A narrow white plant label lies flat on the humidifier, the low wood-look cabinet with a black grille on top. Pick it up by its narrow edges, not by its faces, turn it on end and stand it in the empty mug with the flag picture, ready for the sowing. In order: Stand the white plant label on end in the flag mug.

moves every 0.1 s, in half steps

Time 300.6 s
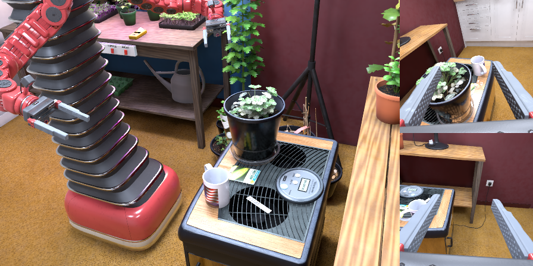C534 R411636468588527460458502409080e343611544 L512637605498523403401510504080e465615684

R498498501500500500464 L498498501
R507488487496502497500
R516474463491506496500
R530452435483510494500
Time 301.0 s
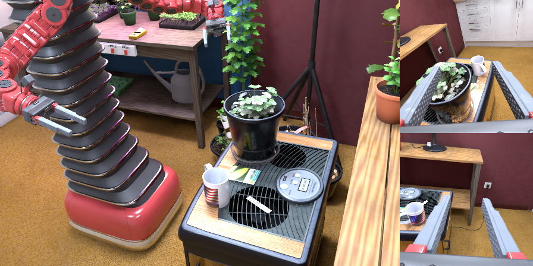C534 R412634465587525458457500410044e344611543 L512637605498523403401510504080e465615684

R544434411476514490500
R554420396474518487500
R560412391473522485500
R564410393475522484500
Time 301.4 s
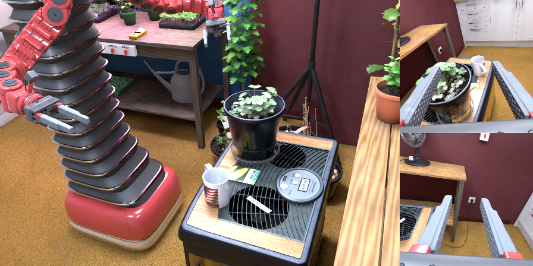C534 R421622448584513448449491415044e351612534 L512637605498523403401510504080e465615684

R568410396477524483500
R574408399479526482500
R578412401483530482500
R583416407487532482500
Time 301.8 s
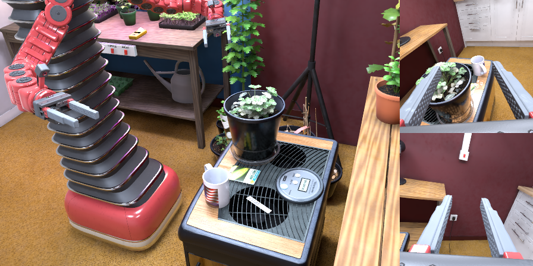C534 R433608431577499436437487424044e364612524 L512637605498523403401510504080e465615684

R591422412492532482500
R602434420499534482500
R612450430505534484500
R616468449510532485500
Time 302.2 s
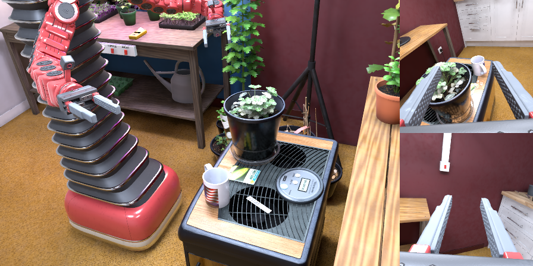C534 R450599418565491424424493436044e381610515 L512637605498523403401510504080e465615684

R613484469515528489500
R606498484517524493500
R599508497520522495500
R595512506520520498500e612444511
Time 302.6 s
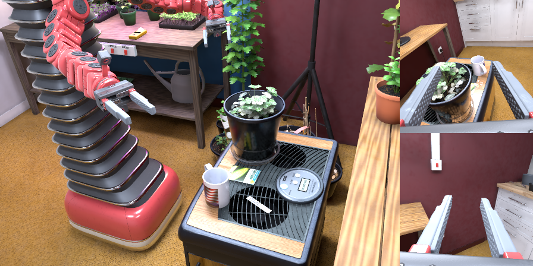C534 R468600415555497416416502445044e399603512 L512637605498523403401510504080e465615684

R596520515522518499500e617448521 Le503496498
R603532529527516503500e627454534
R611548546531514506500e633462545
R613562563533510509500e622478546
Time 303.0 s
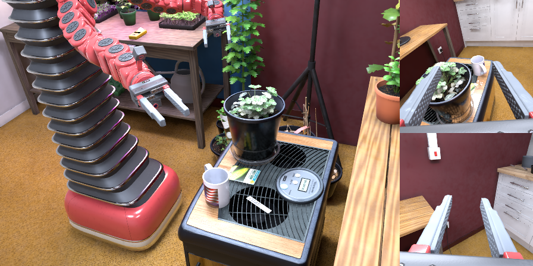C534 R485605419548509413412509453044e417596516 L512637605498523403401510504080e465615684

R612570577535508513500e602498543
R607572589534504515500e589506540
R602566596534500515500e582504536
R594566601533498518500
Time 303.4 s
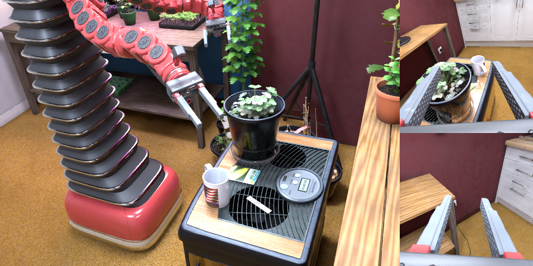C534 R503617433544529415411510456044e432596523 L512637605499523403401510504080e465615684

R589562609531496519500
R583562614531494519500
R573564617530494520500 L498498501
R566560621530492520500
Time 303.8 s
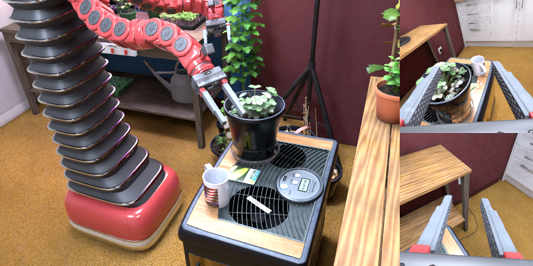C534 R515626449543546422411508456044e443596530 L512637605498523403401510504080e465615684

R564558627528490521500
R557554631528490521500
R551554636526488522500
R545550638524486523500 L497498499
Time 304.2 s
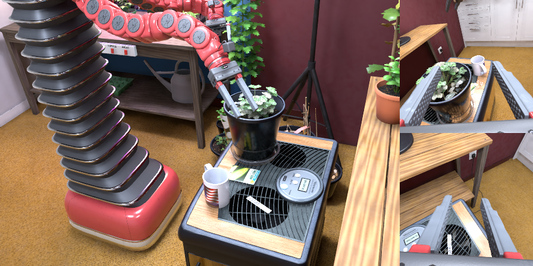C534 R526637473540564434413504451044e452595538 L512637605498523403401510504080e465615684

R536548638524486523500
R528538624522488522500
R522530605519490517500
R511518565511494512500
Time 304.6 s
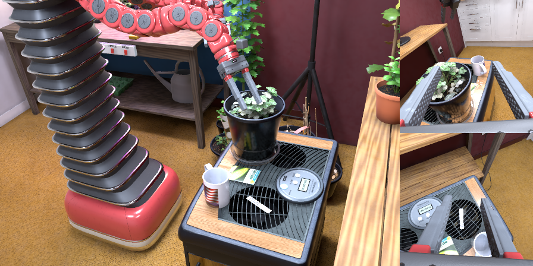C534 R531644492537575445416501445044e458594547 L512637605498523403401510504080e465615684

R503510535
hold
hold
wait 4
R496496497
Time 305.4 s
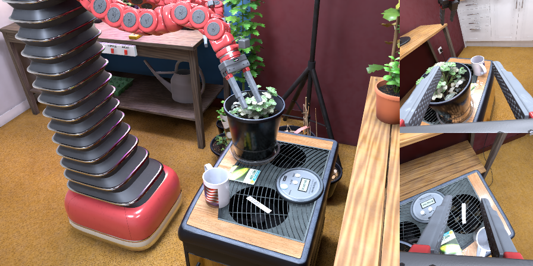C534 R532645495536576446417500444044e460594549 L512637605498523403401510504080e465615684

hold
hold
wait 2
R497502499 L498502501
R497510499e502508499 L498508501e503514496
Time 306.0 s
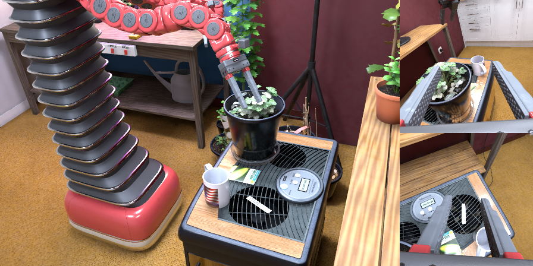C534 R532645495536576446417500444044e460594548 L512637605498523403401510504080e465615684

R497520499e502520499 L497520499e503524496
R497532499e502532499 L497532499e502536499
R497542499e502542499 L497542499e503544501
R497552499e503548501 L498552501e503552498
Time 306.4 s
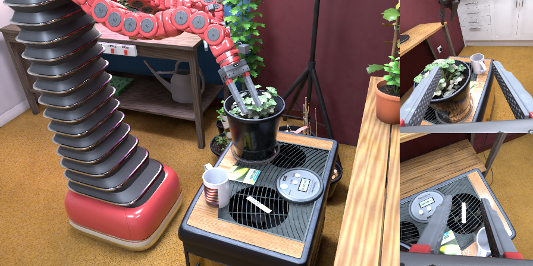C534 R531650495536576446417500444044e460599548 L512642605498523403401510504080e465620684

R497558499e503552501 L498558501e503554496
R497552499e503548501 L498554501e503552496
R498548501e503546501 L497550499e503548498
R498542501e503544501 L497544499e503546501
